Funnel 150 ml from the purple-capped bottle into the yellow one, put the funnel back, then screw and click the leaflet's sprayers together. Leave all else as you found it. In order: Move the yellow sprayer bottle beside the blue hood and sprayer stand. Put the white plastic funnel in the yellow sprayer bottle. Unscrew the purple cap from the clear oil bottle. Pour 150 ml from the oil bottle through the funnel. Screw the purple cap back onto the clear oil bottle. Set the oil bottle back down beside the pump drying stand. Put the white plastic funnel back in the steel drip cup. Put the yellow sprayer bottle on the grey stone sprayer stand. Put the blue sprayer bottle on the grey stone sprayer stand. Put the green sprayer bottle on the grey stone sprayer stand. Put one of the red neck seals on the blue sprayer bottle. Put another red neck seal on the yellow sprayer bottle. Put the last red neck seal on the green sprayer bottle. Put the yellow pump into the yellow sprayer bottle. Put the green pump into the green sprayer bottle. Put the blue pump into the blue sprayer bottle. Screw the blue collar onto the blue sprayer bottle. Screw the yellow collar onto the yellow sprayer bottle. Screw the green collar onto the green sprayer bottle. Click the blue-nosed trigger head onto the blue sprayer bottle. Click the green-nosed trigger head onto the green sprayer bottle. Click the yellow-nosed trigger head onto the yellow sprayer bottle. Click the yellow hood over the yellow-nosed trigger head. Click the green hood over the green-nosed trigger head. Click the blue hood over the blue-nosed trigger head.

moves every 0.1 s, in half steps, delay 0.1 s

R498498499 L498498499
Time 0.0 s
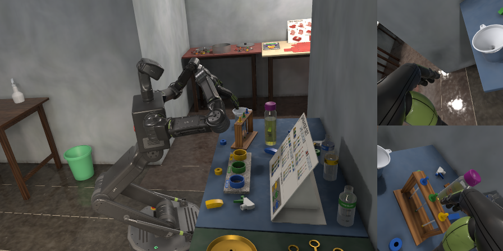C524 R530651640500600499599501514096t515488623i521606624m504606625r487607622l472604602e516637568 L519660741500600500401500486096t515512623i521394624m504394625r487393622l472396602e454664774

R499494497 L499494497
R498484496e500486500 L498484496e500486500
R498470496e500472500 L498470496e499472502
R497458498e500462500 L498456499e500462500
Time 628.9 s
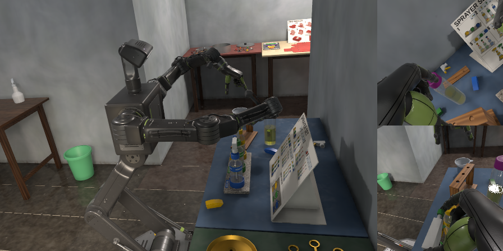C524 R538647572431571513520501598049t516502625i514589626m506544563r490543556l478542551e503616504 L545626631509599496407510536064t515507625i515400625m506456574r490460566l478461559e474603700

R497514498
R497516498t499544493
R497518498
R497520498t496544493
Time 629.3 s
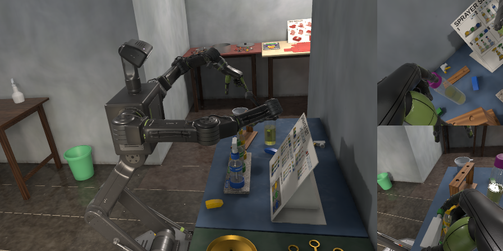C524 R538649572431571513520501598049t520502625i514589626m506544563r490543556l478542551e503617504 L545626631509599496407510536064t515507625i515400625m506456574r490460566l478461559e474603700

R497522498
Rt494544492
R494516498
Rt498544493
hold
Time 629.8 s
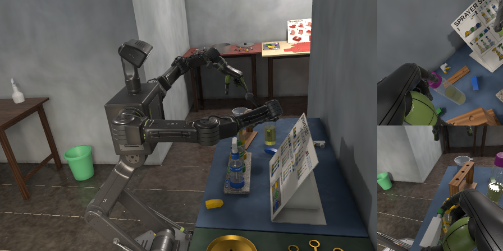C524 R538650572431571513520501598049t520502625i515589626m506544563r490543556l478542551e503618505 L545626631509599496407510536064t515507625i515400625m506456574r490460566l478461559e474602700

R498498499
hold
hold
hold
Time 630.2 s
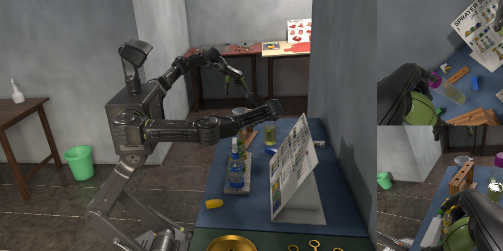C524 R538650572431571513520502598049t520502625i514589625m506544563r490543556l478542551e503618505 L545627631509600496407510536064t515507625i515400625m506456574r490460566l478461559e474603700

R497498498
hold
hold
hold
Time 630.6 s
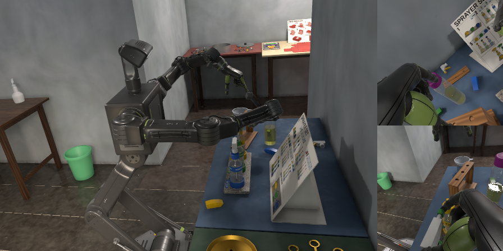C524 R538649572431571513520501598049t519502625i514589625m506544563r490543556l478542551e503618505 L545627631509600496407510536064t515507625i515400625m506456574r490460566l478461559e474603700

R497498498
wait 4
Rt500525499i502476498
Rt500502500i500498500
Rt500498500i500502500
Rt500496500i500503500
Rt499492500i500509500m500499502r500499502l500499501
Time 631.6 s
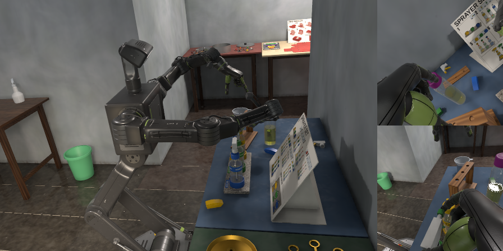C524 R538649572431571513520501598053t519500625i514591625m506544563r490543556l478542551e503618505 L545627631509600496407510536064t515507625i515400625m506456574r490460566l478461559e474603700

Rt498492500i501510500m500499506r500498504l500499504
Rt497496500i501506500r500497505l501498506
Rm500500506r500499506l501500504
Rm500500505l500500503
